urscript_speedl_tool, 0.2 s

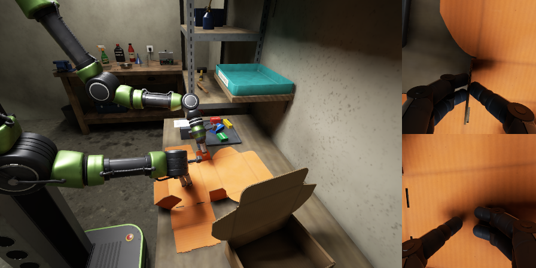R -52 579 544, 17 95 25, 27 20 -94, 13, tips 0 -17 145, 12 15 146, -12 12 143. L 21 539 671, 21 98 5, 23 0 -97, 0, tips 0 8 145, 12 -7 146, -12 -7 147. Base. Camera 599, 1 55 84, 100 -1 0

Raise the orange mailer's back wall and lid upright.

speedl(in_tool([0.000, 0.000, 0.000, 0.00, 0.00, 0.00]), a=5) # right
rq_move(191) # right
set_thumb([0.000, 0.000, 0.000]) # right
set_index([0.000, 0.000, 0.000]) # right
set_middle([0.000, -0.006, 0.000]) # right
speedl(in_tool([-0.062, 0.005, -0.040, -0.01, 0.87, 0.00]), a=5) # left
rq_move(255) # left
set_thumb([0.000, -0.007, -0.004]) # left
set_index([0.000, 0.004, -0.005]) # left
set_middle([0.000, 0.008, -0.001]) # left
set_base([0.000, 0.000, 0.00])
